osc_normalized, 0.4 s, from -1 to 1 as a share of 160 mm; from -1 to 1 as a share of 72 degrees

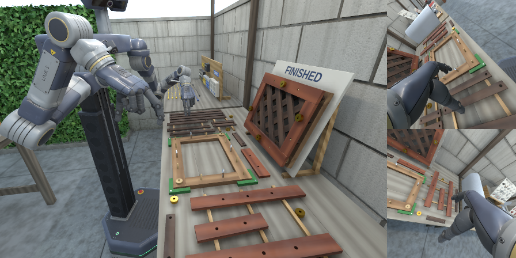R 360 -454 356, 0 0 -100, 100 0 0, 96, tips 15 -12 123, 24 105 124, 6 106 125, -10 40 67, -21 39 59. L 348 166 152, 0 0 -100, -33 94 0, 96, tips 15 12 123, 24 -105 124, 6 -106 125, -10 -40 66, -22 -39 60. Base. Camera 582 -875 536, -16 89 -43, 99 16 -4

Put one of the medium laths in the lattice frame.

[-0.002, 0.000, 0.001, 0.000, 0.000, 0.000, -1.00, 0.000, 0.000, 0.000, 0.000, 0.000, 0.000, 0.000, 0.000, 0.000, 0.000, 0.000, 0.000, 0.000, 0.000, 0.000, -0.002, 0.000, 0.001, 0.000, 0.000, 0.000, -1.00, 0.000, 0.000, 0.000, 0.000, 0.000, 0.000, 0.000, 0.000, 0.000, 0.000, 0.000, 0.000, 0.000, 0.000, 0.000, 0.130, -0.023, -0.038]
